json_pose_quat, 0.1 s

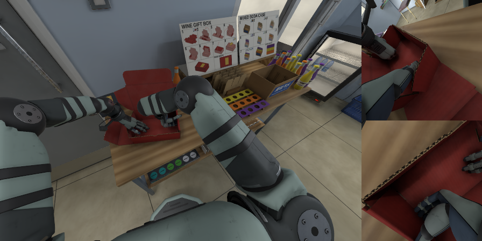R 519 -107 826, 0 -84 -54, 27 52 -81, 55, tips -4 -22 94, 18 46 105, 4 44 104, -10 46 102. L 546 144 813, 8 28 -96, 13 95 28, 27, tips 47 -87 62, 22 -119 82, 3 -133 80, -15 -120 83. Base. Camera 117 -18 1368, 60 -18 -78, -28 -96 0
{"right": {"position": [0.519, -0.107, 0.826], "rotation": [0.067, 0.119, 0.869, -0.475], "gripper": 0.055, "thumb": [-0.004, -0.022, 0.094], "index": [0.018, 0.046, 0.105], "middle": [0.004, 0.044, 0.104], "ring": [-0.010, 0.046, 0.102]}, "left": {"position": [0.546, 0.144, 0.813], "rotation": [0.028, 0.071, 0.987, 0.142], "gripper": 0.027, "thumb": [0.047, -0.087, 0.062], "index": [0.022, -0.119, 0.082], "middle": [0.003, -0.133, 0.080], "ring": [-0.015, -0.120, 0.083]}, "base": [0.000, 0.000, 0.000]}

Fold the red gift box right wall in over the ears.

{"right": {"position": [0.517, -0.114, 0.808], "rotation": [0.059, 0.117, 0.872, -0.473], "gripper": 0.054, "thumb": [0.008, -0.020, 0.098], "middle": [0.004, 0.046, 0.106], "ring": [-0.011, 0.047, 0.102]}, "left": {"position": [0.544, 0.153, 0.796], "rotation": [0.013, 0.071, 0.979, 0.192], "gripper": 0.012, "thumb": [0.047, -0.087, 0.063], "index": [0.022, -0.114, 0.087], "middle": [0.006, -0.101, 0.106], "ring": [-0.014, -0.119, 0.085]}}
